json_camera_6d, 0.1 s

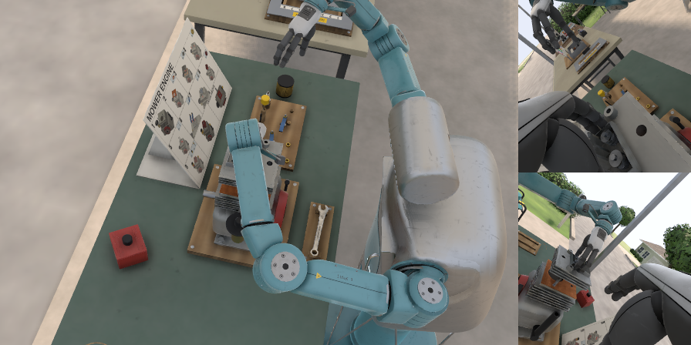R 87 -304 1519, -28 76 58, -53 38 -76, 96, tips 15 -12 123, 21 106 124, 4 106 125. L -16 -40 1411, -10 58 81, -19 79 -59, 65, tips 15 -7 125, 21 -87 125, 4 -88 125. Base. Camera 2169, 9 -58 -81
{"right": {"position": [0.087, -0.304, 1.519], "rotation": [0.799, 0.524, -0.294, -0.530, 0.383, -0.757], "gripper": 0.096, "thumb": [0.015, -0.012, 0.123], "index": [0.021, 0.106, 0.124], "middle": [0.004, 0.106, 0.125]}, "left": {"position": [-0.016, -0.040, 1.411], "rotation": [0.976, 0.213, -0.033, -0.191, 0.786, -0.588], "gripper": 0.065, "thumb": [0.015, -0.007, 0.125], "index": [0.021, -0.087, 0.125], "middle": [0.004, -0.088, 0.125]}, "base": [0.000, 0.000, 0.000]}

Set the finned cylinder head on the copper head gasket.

{"right": {"position": [0.087, -0.305, 1.518], "rotation": [0.799, 0.524, -0.294, -0.530, 0.383, -0.757], "gripper": 0.096, "thumb": [0.015, -0.012, 0.123], "index": [0.021, 0.106, 0.124], "middle": [0.004, 0.106, 0.125]}, "left": {"position": [-0.015, -0.041, 1.409], "rotation": [0.976, 0.214, -0.032, -0.191, 0.786, -0.588], "gripper": 0.050, "thumb": [0.020, -0.065, 0.104], "index": [0.020, -0.046, 0.115], "middle": [0.005, -0.066, 0.121]}, "base": [0.000, 0.000, 0.000]}
